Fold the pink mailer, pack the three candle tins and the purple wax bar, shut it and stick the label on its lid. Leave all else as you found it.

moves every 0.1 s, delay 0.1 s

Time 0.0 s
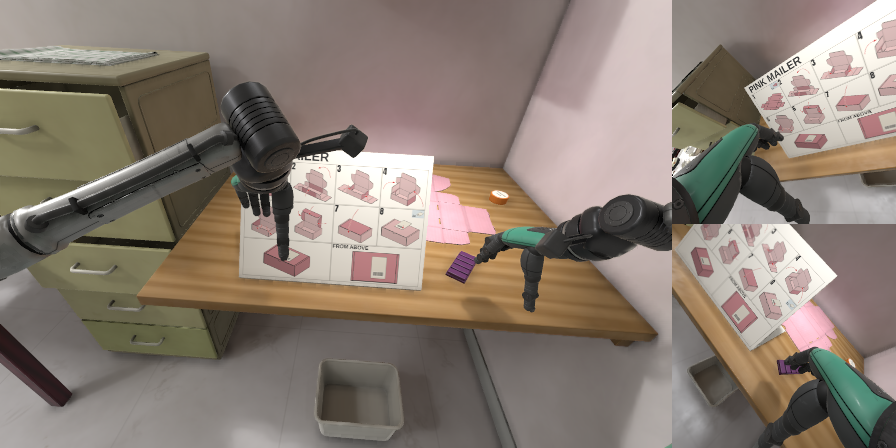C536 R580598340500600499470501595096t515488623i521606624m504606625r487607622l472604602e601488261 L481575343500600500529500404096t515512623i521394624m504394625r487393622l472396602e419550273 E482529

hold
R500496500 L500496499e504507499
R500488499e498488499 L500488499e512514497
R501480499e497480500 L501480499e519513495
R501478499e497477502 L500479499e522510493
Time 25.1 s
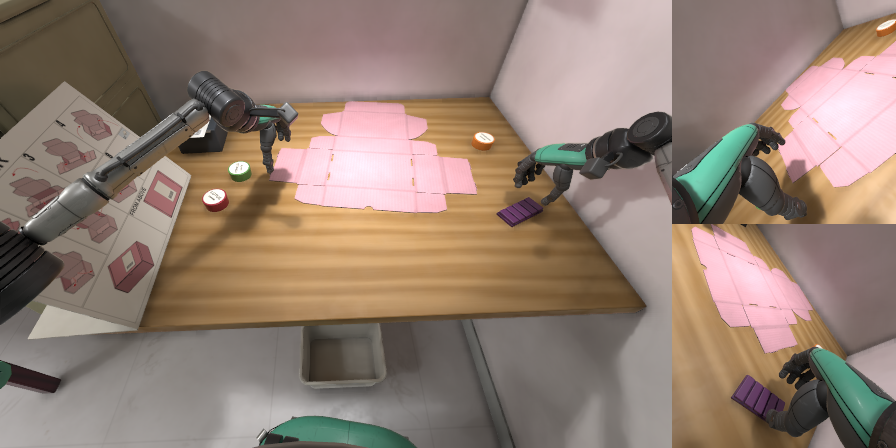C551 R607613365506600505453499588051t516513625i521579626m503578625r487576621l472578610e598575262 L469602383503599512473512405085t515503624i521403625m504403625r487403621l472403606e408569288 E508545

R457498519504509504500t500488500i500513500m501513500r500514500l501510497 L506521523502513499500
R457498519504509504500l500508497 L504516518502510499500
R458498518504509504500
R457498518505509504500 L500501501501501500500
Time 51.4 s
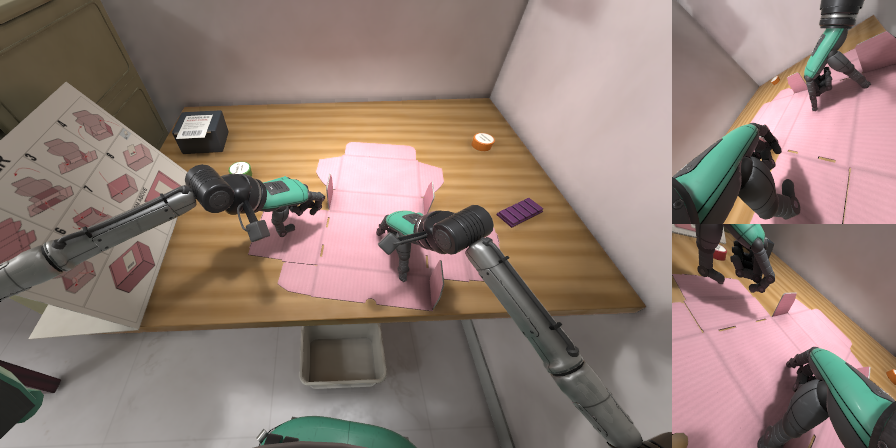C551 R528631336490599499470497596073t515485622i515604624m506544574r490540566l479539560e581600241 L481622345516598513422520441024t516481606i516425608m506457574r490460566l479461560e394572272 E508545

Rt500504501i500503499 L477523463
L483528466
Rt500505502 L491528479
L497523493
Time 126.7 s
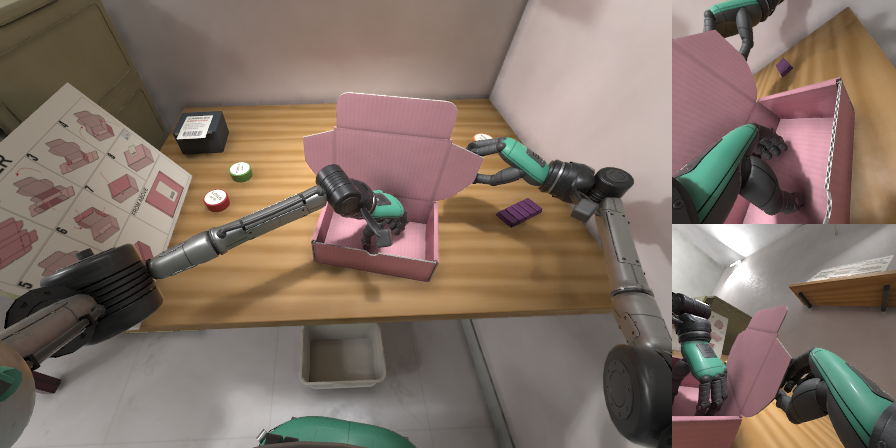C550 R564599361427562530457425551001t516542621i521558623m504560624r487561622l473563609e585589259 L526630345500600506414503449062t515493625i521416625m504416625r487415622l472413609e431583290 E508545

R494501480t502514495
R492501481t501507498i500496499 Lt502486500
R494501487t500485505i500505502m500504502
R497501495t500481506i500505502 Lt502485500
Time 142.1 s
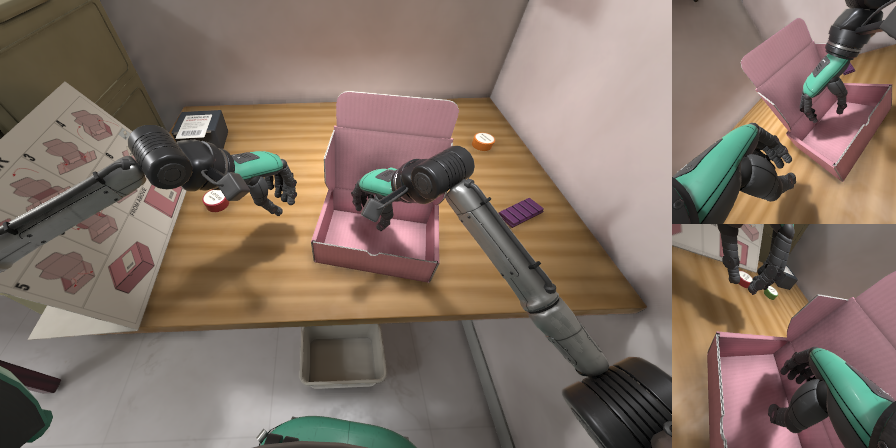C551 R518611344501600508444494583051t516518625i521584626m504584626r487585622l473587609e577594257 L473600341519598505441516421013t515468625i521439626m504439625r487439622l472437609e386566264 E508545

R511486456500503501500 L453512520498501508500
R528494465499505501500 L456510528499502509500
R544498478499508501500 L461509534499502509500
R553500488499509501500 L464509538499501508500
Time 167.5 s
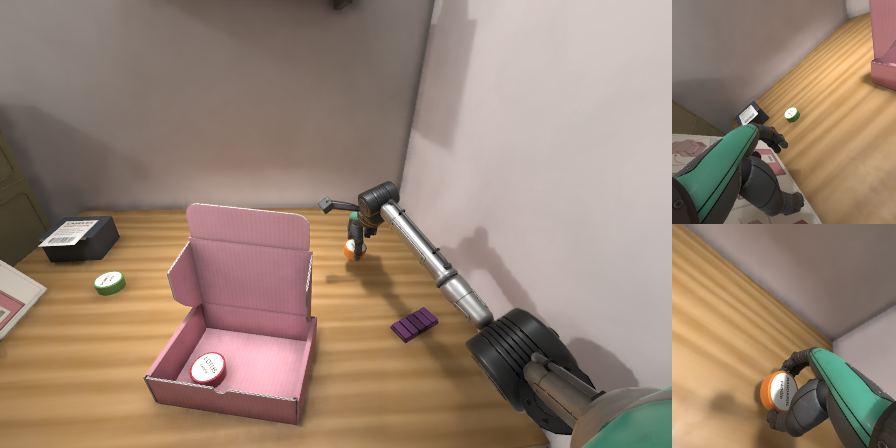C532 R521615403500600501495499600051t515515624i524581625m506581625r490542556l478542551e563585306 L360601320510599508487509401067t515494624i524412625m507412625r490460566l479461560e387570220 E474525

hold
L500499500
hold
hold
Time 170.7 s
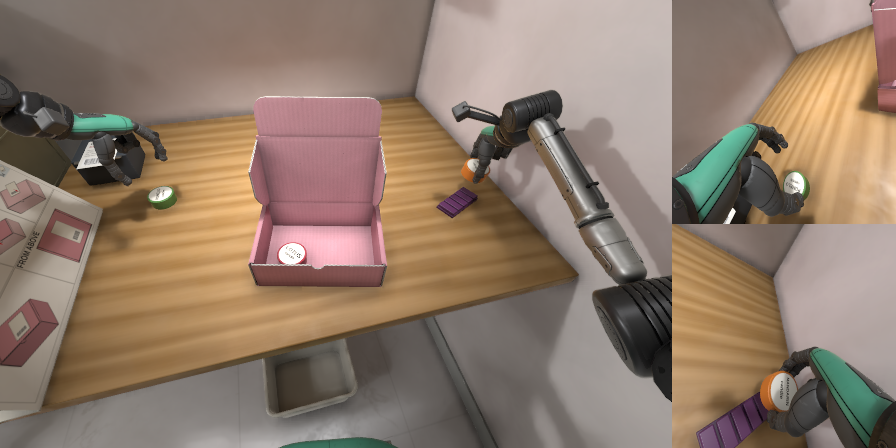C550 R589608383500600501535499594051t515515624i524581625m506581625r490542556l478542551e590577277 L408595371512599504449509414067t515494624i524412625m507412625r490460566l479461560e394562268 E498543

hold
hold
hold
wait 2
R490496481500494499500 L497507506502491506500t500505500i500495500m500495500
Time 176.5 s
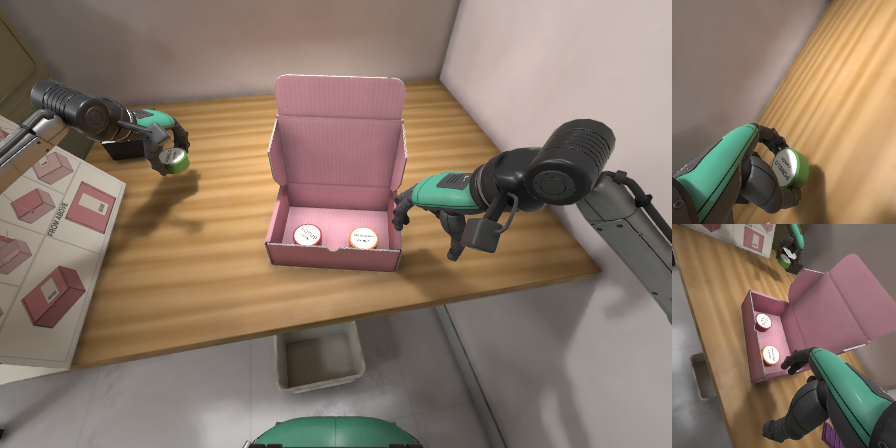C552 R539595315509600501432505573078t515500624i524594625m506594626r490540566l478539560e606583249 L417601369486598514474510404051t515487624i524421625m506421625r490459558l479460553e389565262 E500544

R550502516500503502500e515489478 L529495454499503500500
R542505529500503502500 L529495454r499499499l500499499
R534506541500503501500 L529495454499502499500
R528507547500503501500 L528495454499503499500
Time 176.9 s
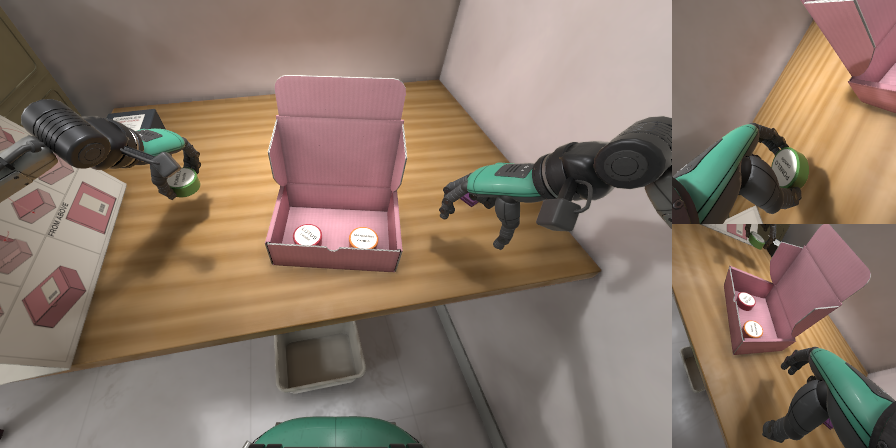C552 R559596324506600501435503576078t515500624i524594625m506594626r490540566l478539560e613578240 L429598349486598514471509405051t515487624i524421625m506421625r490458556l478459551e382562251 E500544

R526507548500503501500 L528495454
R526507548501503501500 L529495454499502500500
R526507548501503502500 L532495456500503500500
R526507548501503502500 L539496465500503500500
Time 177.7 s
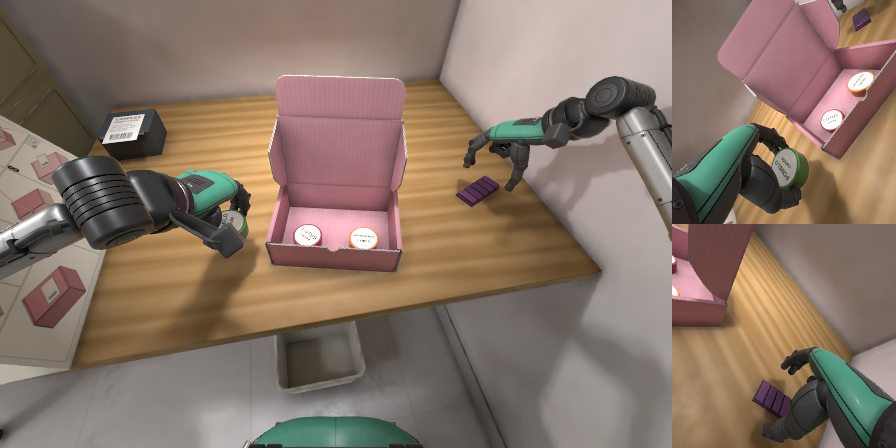C552 R582604364500600500441500581078t515500624i524594625m506594626r490540566l478539560e603576264 L461595320488598515465510407051t515487624i524421625m506422625r490458556l478458551e383565248 E500544

R508540516501501500500 L555499497500503500500
R503531506 L555499500
L554499504500502500500
L552499510500503500500
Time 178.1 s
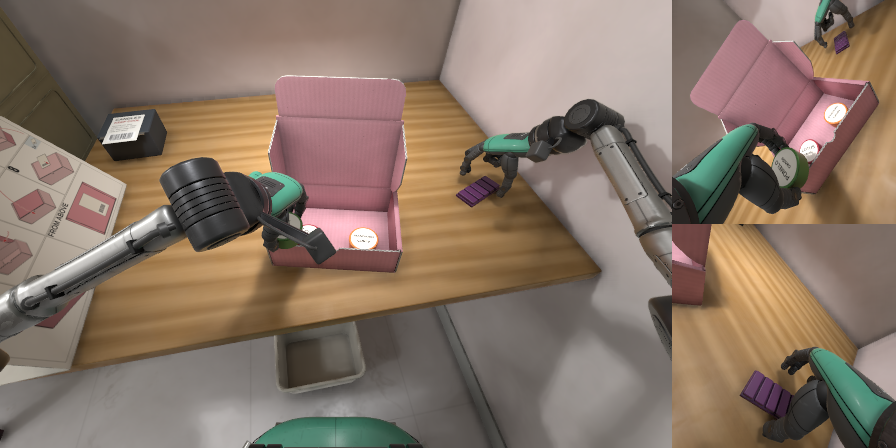C552 R585616371500600500442499581078t515500624i524594625m506594626r490540566l478539560e597576270 L483595320488598515462509408051t515487624i524421625m506422625r490458556l478458551e401579264 E500544

R499500499 L547500517
L533502531
L518507542500501499500
L507521539e507498506
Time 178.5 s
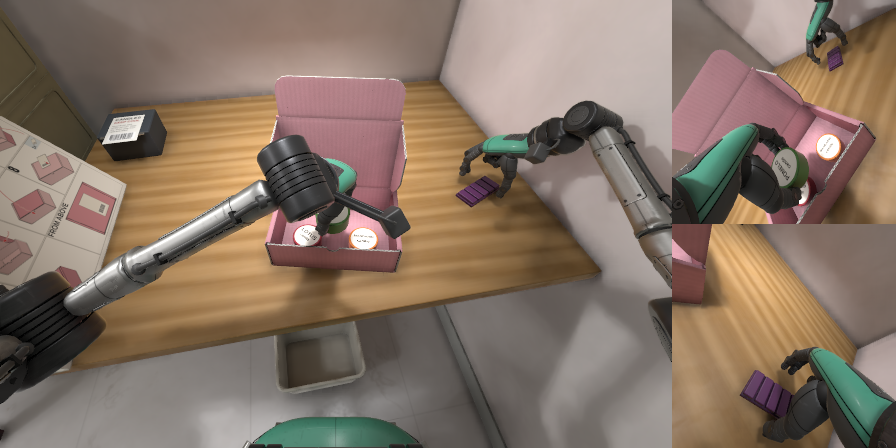C552 R585616371500600501442499581078t515500624i524594625m506594626r490540566l478539560e597576270 L500596330487598515459509409051t515487624i524421625m506422625r490458556l478458551e419582275 E500544

L501536529e500503498
L499547515
L499550505
L499540500
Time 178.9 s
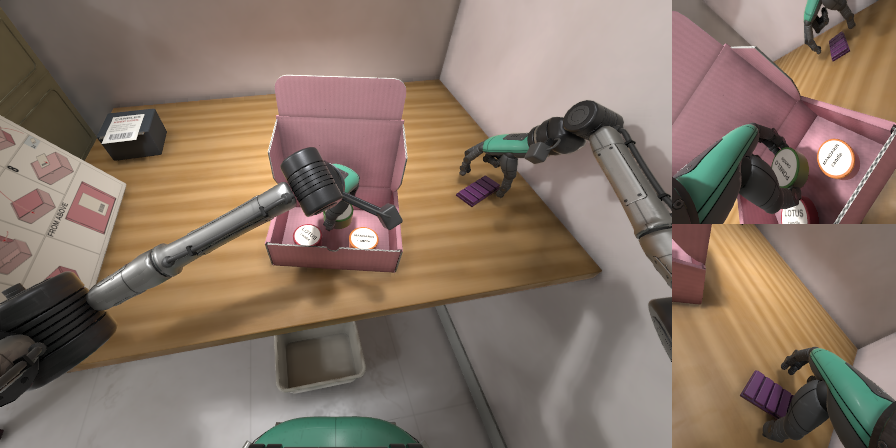C552 R585616371500600501442499581078t515500624i524594625m506594626r490540566l478539560e597576269 L502611340488598514459508409051t515487624i524421625m506422625r490458556l478458551e422583276 E500544

L498524500
L498511500
L499503500
hold
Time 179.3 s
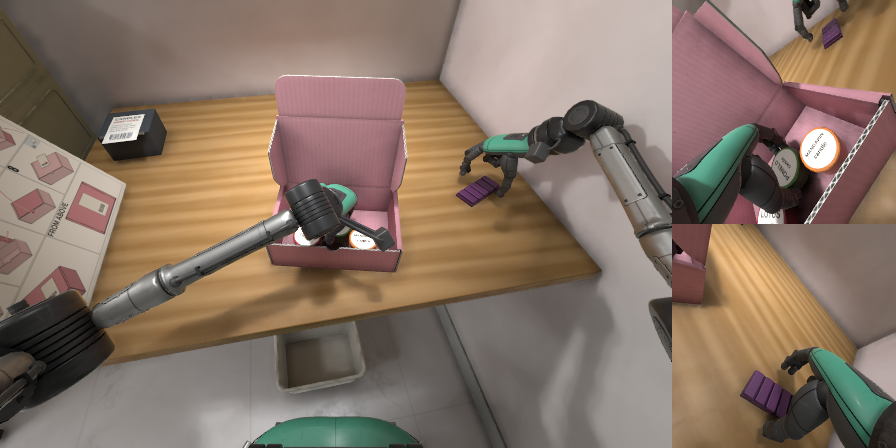C552 R585616371500600501442499581078t515500624i524594625m506594626r490540566l478539560e597576270 L502620340489598515459509409051t515487624i524421625m506422625r490458556l478458551e422586272 E500544

hold
hold
hold
R500499500
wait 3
R501505500500501500500t500506500i500493500m500495500 Lt500492500i500504500m500504500
R502512500500502500500t500511500i500488500m500489500 L500496500t499500500i500501500m500501500
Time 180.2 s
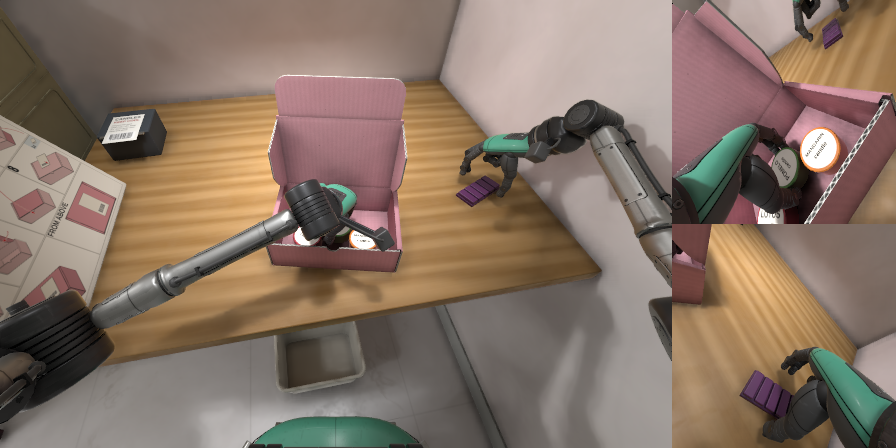C552 R585616371500600501442499581078t515501624i524593625m506594626r490540566l478539560e597576270 L502620340489598515459509409051t515487624i524421625m506422625r490458556l478458551e421586272 E500544

R502515500500502500500t500512500i500487500m500488500 L500486500t500501500i500499500m500499500
R501513500t500511500i500487500m500488500 L500474499t500501500i500498500m500498500
R500508500t500510500i500488500m500488500 L500460499t500501500i500497500m500497500e500488512
Rt500510500i500488500m500488500 L500455500t500502500i500497500m500497500e502486515
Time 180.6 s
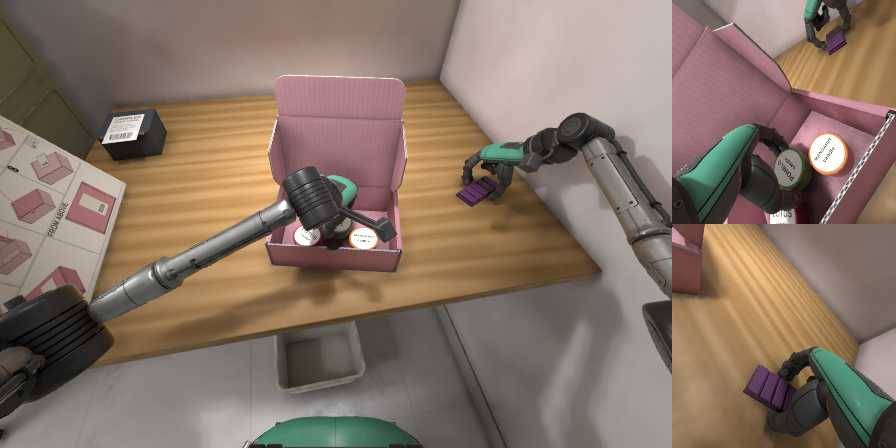C552 R586622371500600501444499583048t515514624i524577625m506579626r490540566l478539560e596577269 L502613340489598515459509409055t515489625i524419625m506420625r490458556l478458551e421585273 E500544

Rt500505500i500502500m500487500 L500468500t500506500i500493500m500492500r500502503l500501501
Rt501502500i499500500m500499499 Lr500502506l501502505
Rt501506499i499498499m500500498r500501498l501500498 Ll500501504
Rt501507499m500500498r500500497 L500500500l501501506
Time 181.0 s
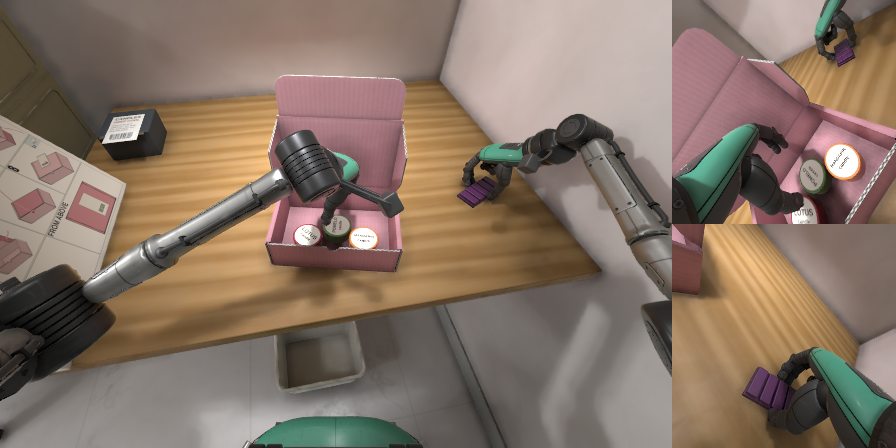C552 R585622371500600501444499583042t515516625i524574625m506573626r490540566l478539560e596577269 L502602340489598515459509409067t515495625i524412625m507412625r490460560l478460554e422581277 E500544

R500498500t500509499i500495500m500495499r500500497l500500497 L500498497r500500502
R500490500t500508499i500495500r500500497 L498490482r500500502l501501504
R500479500l500501498 L497483465r500500502l500500502
R499463497500498500500t501509499i500495499m500495499r500501498l500501498 L496483453r500500502l500500501
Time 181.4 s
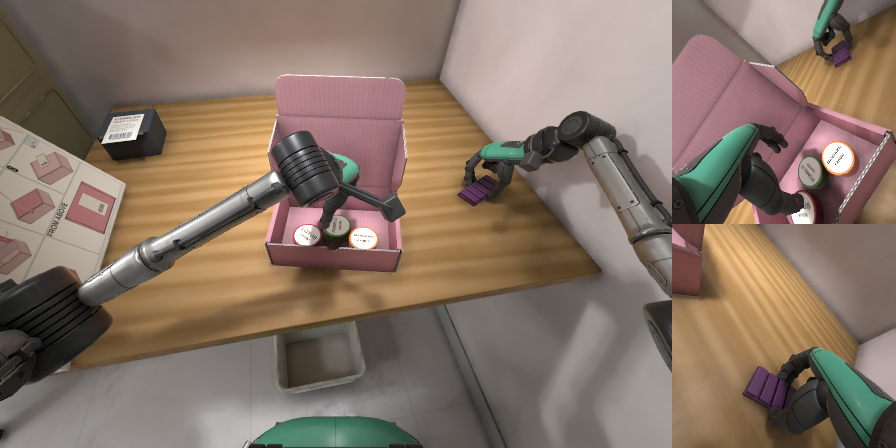C552 R585620371500600501444499583039t515518625i524572626m506573625r490540562l478539556e596577269 L501600335489598515459509409069t515495625i524411625m507412625r490460564l479461559e421581276 E500544

R496452492500496500500t501511498i499494499r500501498 L492487451r500500502
R488459478500495500500t501512498m500494499r500501498l500501498 L477492468498499497500e473500483
R479474463500495500500 L460497488497497493500t500499500e457495474
R474486454499495500500t501514498i499493499m500493498r499501498l500501498 L450499498496497490500
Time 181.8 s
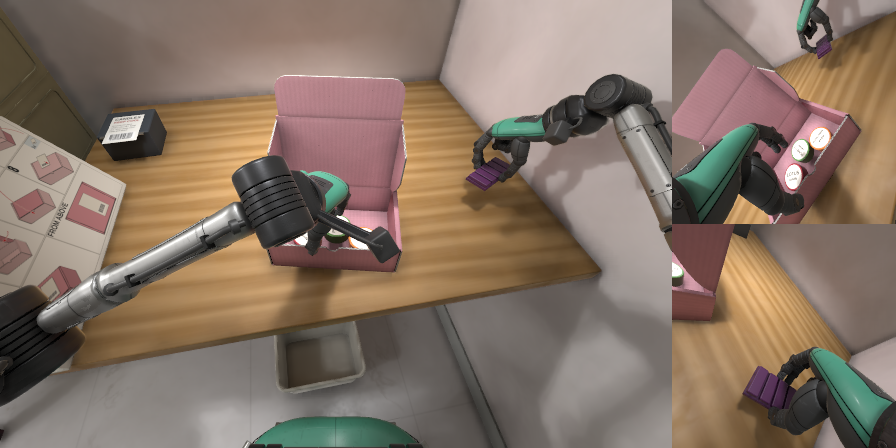C552 R582603365500600501439499579039t515518624i524572626m506572626r490541560l478541554e600575268 L495595320492599514460510409069t515495625i524411625m507412625r490460566l479461559e414583272 E500544

R472491451499495500500t501515497i499492498r499501498l500500498 L449498500496497490500
R472492450499495500500 L450497501496497491500
R473493450499496501500r500501498l500500499 L451498503496497491500
R473493450499496501500 L451498506496498490500
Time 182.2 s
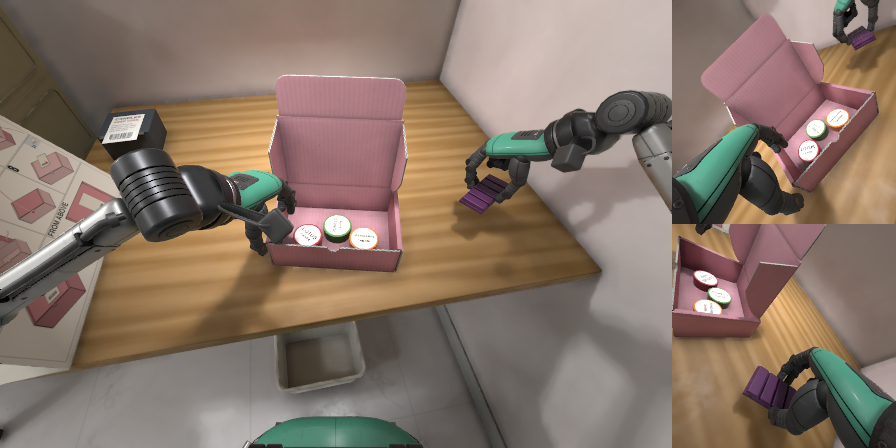C552 R571599345501600502434500575038t515518624i523571625m507572626r490542558l478541552e608578253 L474594320506599508465510407068t515495625i524411625m507412625r490460566l479461559e394577256 E500544

R473493451499495500500 L451497508496498490500
R472493451499495500500 L451496510496497490500e469450467
R470494453499495501500 L455496511497497491500
R462495462499495501500 L472496508
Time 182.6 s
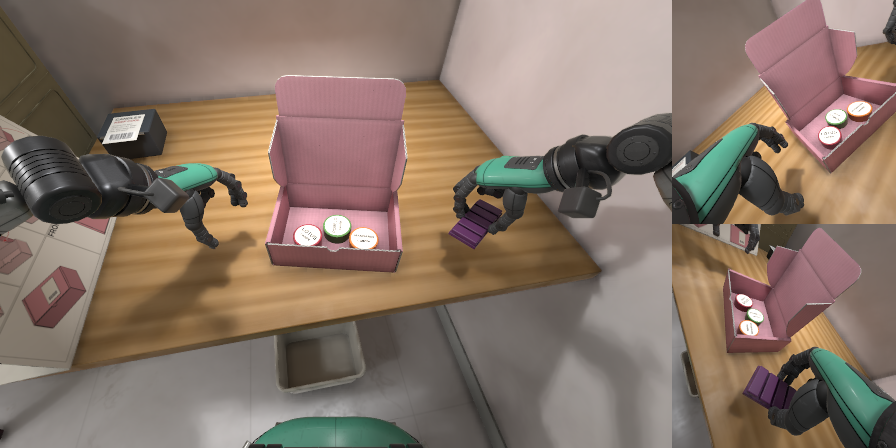C552 R559596324501600501429500571038t515518624i523571625m507572626r490543557l478541552e613578241 L455593323520598503470509405068t515495625i524411625m507412625r490460566l479461559e378560240 E500544

R454497475499495501500e491510507 L490498503499499498500
R448498489499495500500e482515524
R445499498499495500500e475517534 L500501501500500500500
R444499503500496501500e469517537
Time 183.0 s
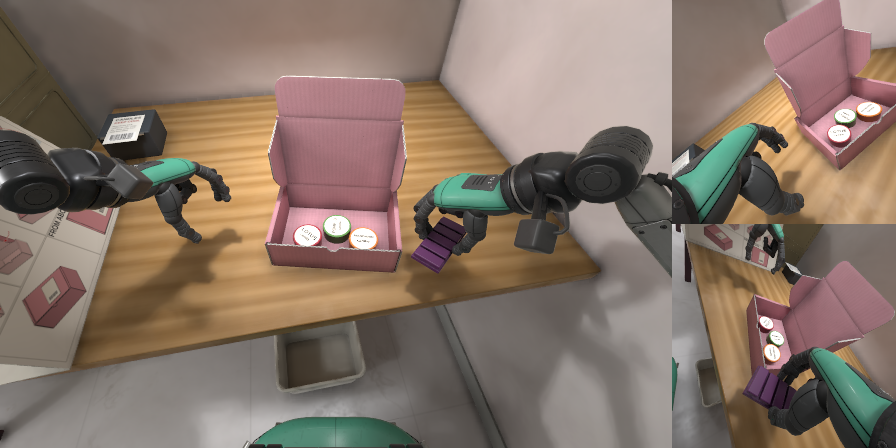C552 R539595315501600501424500565038t515518624i523571625m507572626r490543557l478541552e610581242 L450593325523597502472509404068t515495625i524411625m507412625r490460566l479461559e375552237 E500544

R444499505500496501500
R445499508500495501500 L500499499
R446499513500495500500
R449500519500496500500
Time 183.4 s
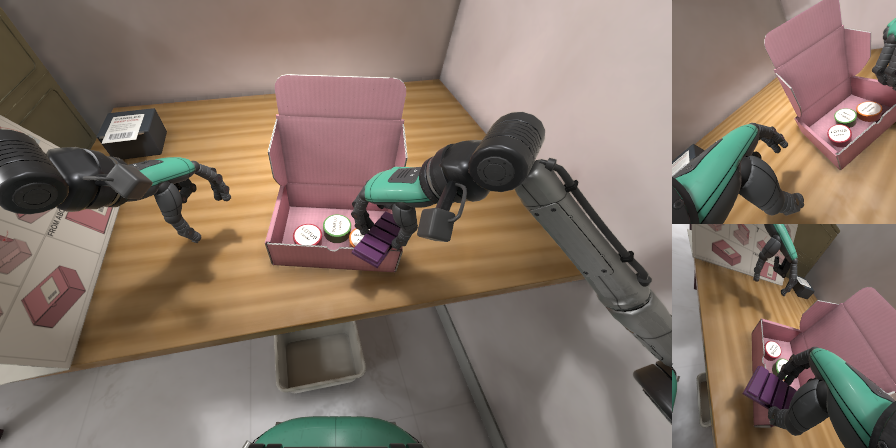C552 R516595318500600500420500560038t515518624i523571625m507572626r490543557l478541552e596587258 L450592324523597503472509405068t515495625i524411625m507412625r490460566l479461559e375551237 E500544

R455502526501497501500
R472509536501498501500
R490519541
R500535530
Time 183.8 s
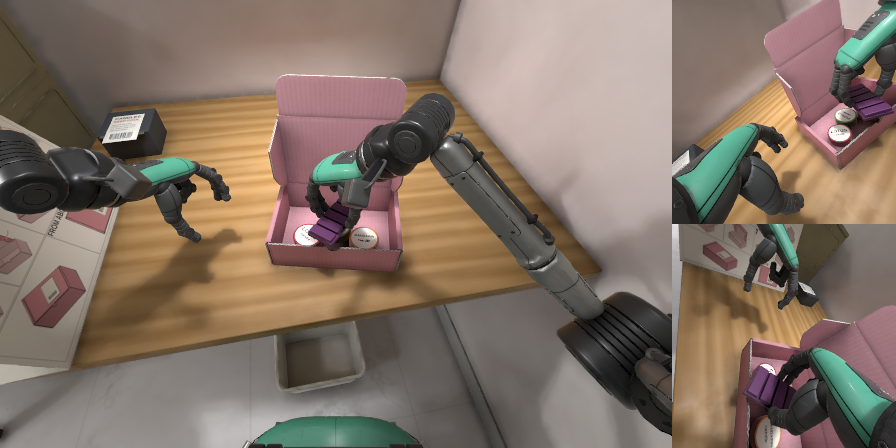C552 R500597330501600500418500557038t515518624i523571625m507572626r490543557l478541552e581587271 L450593324523597503472509405068t515495625i524411625m507412625r490460566l479461559e375551236 E500544

R503547514
R503540504
R502525500
R501511500
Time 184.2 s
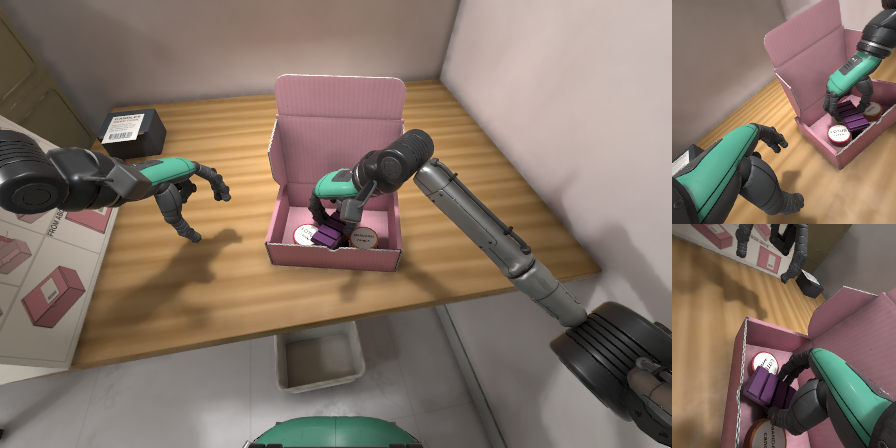C552 R500613336500600500418500557038t515518624i523571625m507572626r490543557l478541552e579589269 L450593324523597502472509405068t515495625i524411625m507412625r490460566l479461559e375551236 E500544

R501504500
hold
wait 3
L501499500
Rt500515497r500500499l500500499
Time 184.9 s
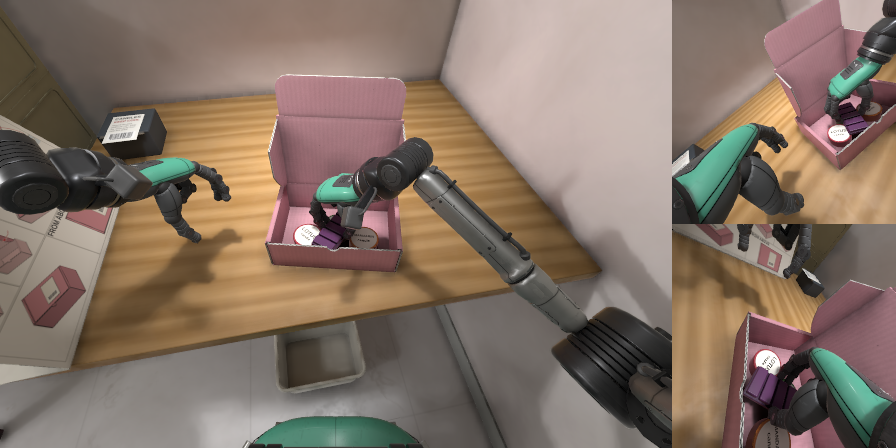C552 R500615336500600501418499557038t515518624i523571625m507572625r490543557l478541552e579590268 L450593324523597503472509405068t515495625i524411625m507412625r490460566l479461559e375551237 E500544

hold
hold
R501500500t500507499i500497499m500497499 L500500500t500495500i500506500m500506500
R500497500t501500500i500501500m500499500l500500501 Lt500490500i500510500m500510500
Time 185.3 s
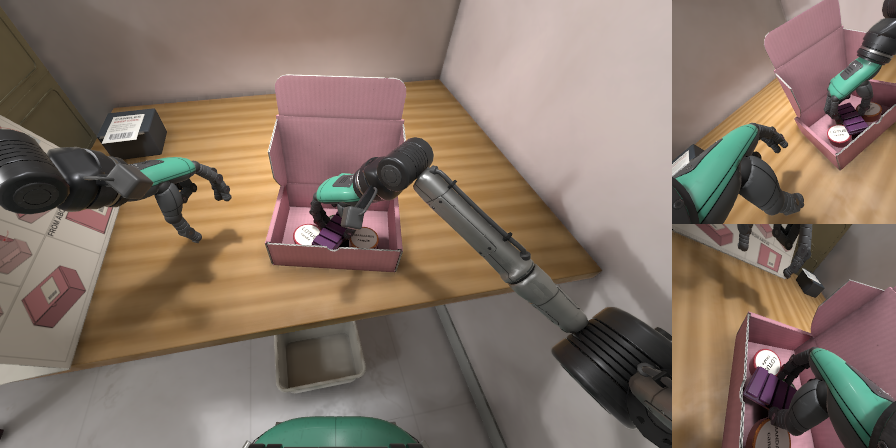C552 R501615336500600501418499557038t515518624i523571625m507572625r490543556l478541551e579590268 L450592324523597503472509405068t515495625i524411625m507412625r490460566l479461559e375551237 E500544

R500487500t500499500m500501500r500500501 Lt500497500i500502500m500502500
R500474500t500499500i500502500m500502500 Li500501500m500501500
R500460500t500498500i500502500m500502500 Lt500497500i500503500m500503500
R499454497t500498500i500503500m500503500 Lt500496500
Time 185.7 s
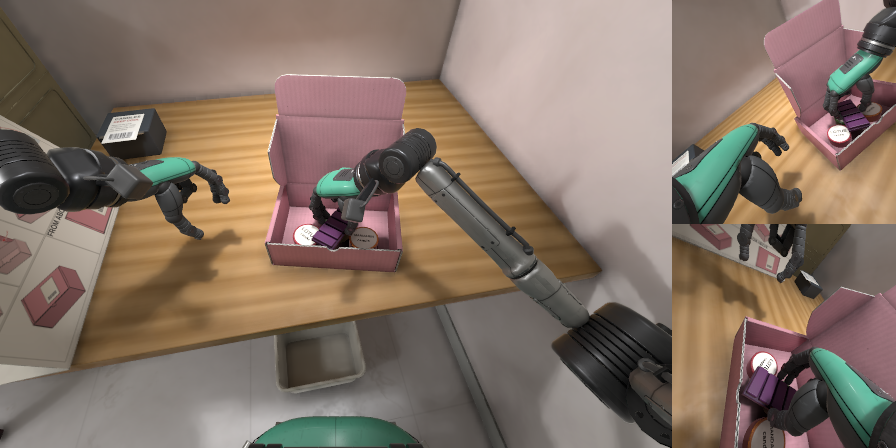C552 R501609336500600501418499557042t515516624i523573625m507573625r490543557l477542551e579589269 L450592324523597502472509405057t515489625i524417625m507417625r490460566l479461559e375551236 E500544

R498466484t500497500i500506500m500506500r500500503l500500502
R498484470r500500504l501498505 Lt500496500i500502500m500502500
R498495462t500499500r500500504l501499503 Lt501491499i499505500m500505499r500499498l500500498
R500497464499501501500r500498505l501498505 L504498500t500499500i499500500m500500499r500500501l501500500
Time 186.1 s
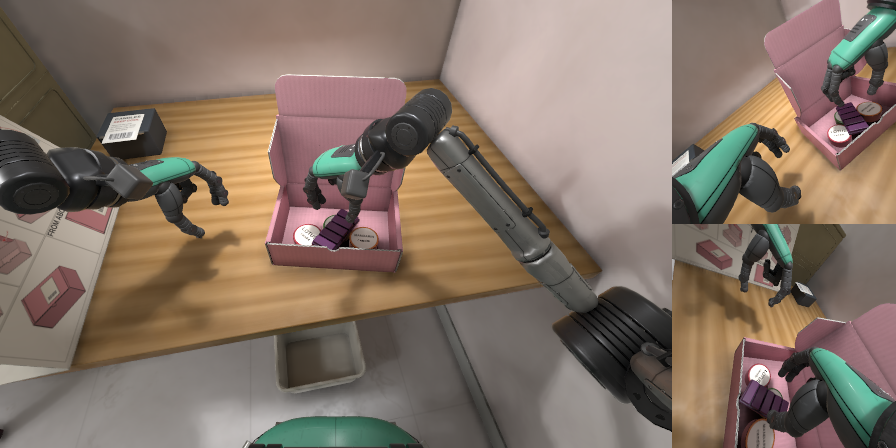C552 R500596330500600501418499557050t515514624i524579625m507579625r490543559l478541554e580586271 L450593324523597502472509405049t515485625i524422625m506422625r490460566l479461559e375551236 E500544

R512498475497509504500l501499504 L519488501500499502500t500502500i500499500m500499500r500500501
R527499489495518507500r500498503l501499503 L535477503499499504500l500500501
R535499496494523509500r500500502 L545470504499499506500
R537499497494524510500r500500502l500500501e520508465 L548470504499499507500
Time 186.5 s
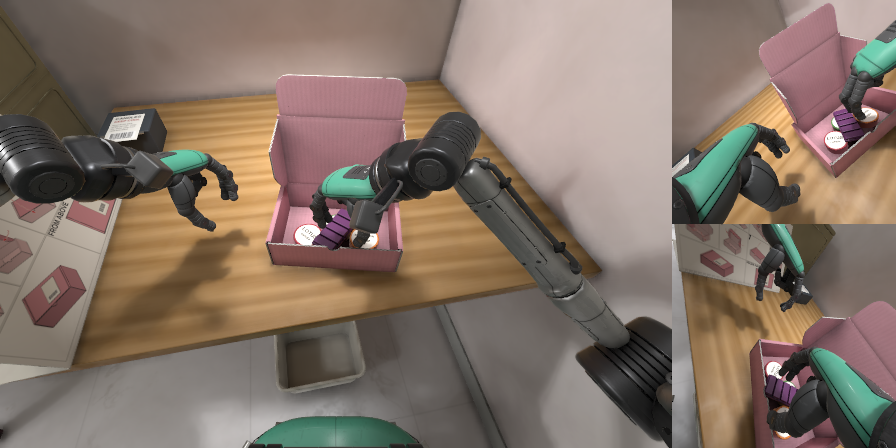C552 R503595319496600499423497564051t515513624i524579625m507580625r490541564l479539559e587590263 L455589325522598503472509404046t515483624i523422625m506422625r490460566l479461559e380561244 E500544

R536499496495523510500e518507464 L547470504499499506500
R535499495495523510500 L545470503500499506500
R534499494494524510500 L545471503500499506500
R534498495494524510500 L546470503499499506500
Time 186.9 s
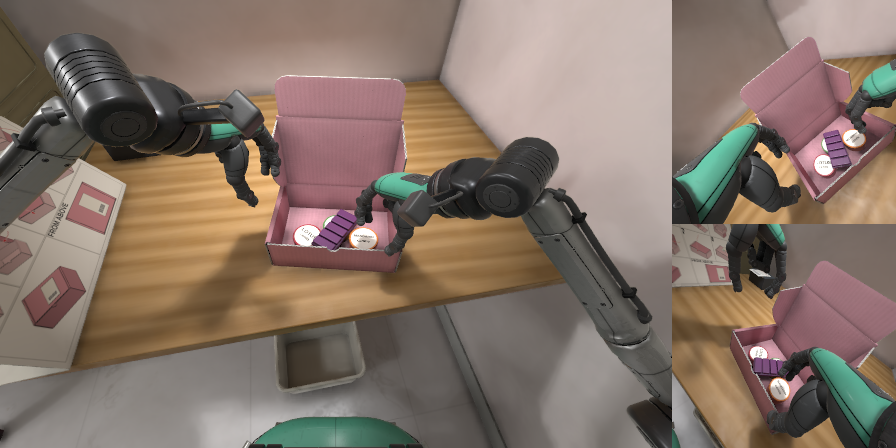C552 R519594317478597496454493589051t515513624i524579625m507580625r490540566l478539560e594593248 L476576327512599501473505404047t515484624i524422625m506422625r490460566l478461559e397569268 E500544

R534499496495523509500 L546470504499499505500
R532500498496523510500 L544470506499499505500e544471540
R525501502497522512500 L539468512500499504500e533456533
R517501507499521514500 L532466520500498503500e528452526
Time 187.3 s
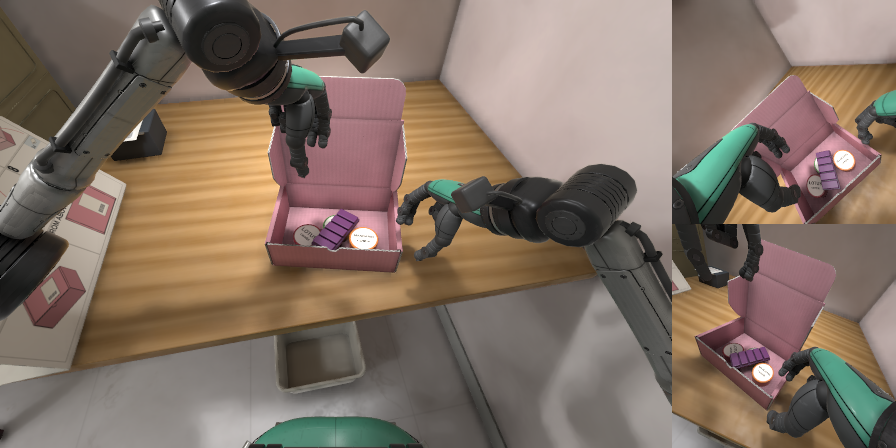C552 R533594316462592499488496599051t515513624i524579625m507580625r490540566l478539560e598594233 L495563328503600500474501403047t515484624i524422625m506422625r490460566l478461559e417562288 E500544

R509502512502521515500 L525464529500498501500e528460519
R504504515504520516500 L520466535500498500500
R501505517506520516500 L516472541499499499500
R499505518506520516500 L514481546498499499500e524473506
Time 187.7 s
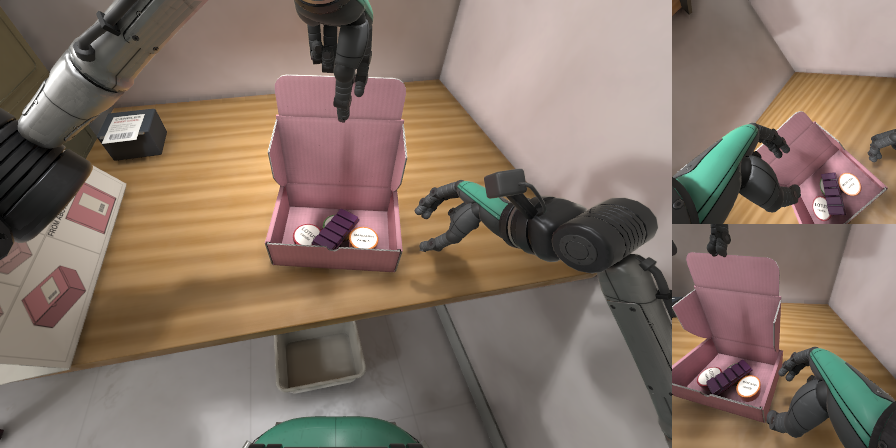C552 R537594320446583512515495599051t515513624i524579625m507580625r490540566l478539560e592599222 L506551338499600500477500403047t515484624i524422625m506422625r490460566l478461559e430544297 E500544

R496506518506519516500 L511491550498499500500e522472504
R494508518506518516500 L508497552498500500500e526476503
R486515515505516513500e465509487 L507502553497500500500e533481501
R479520513503512510500e476504492 L507503550497500500500
